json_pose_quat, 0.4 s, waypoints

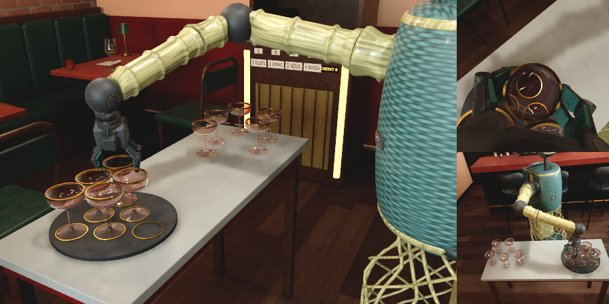R 849 -192 124, 4 -32 -95, -99 -12 0, 89. Base. Camera 464 916 621, 7 -92 -38, -100 -6 -2
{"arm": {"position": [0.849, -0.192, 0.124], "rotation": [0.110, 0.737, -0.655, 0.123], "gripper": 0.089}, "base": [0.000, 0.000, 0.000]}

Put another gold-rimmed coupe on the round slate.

{"arm": {"position": [0.848, -0.191, 0.121], "rotation": [0.110, 0.738, -0.655, 0.123], "gripper": 0.084}}
